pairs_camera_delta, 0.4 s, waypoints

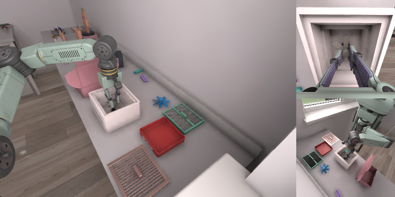R -154 10 700, -2 76 64, -83 35 -44, 20. Camera 534, 2 -77 -64

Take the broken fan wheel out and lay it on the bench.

position x=+2 y=-39 z=-40 rotation rx=+0.0 ry=+0.1 rz=-0.1 grip=-19
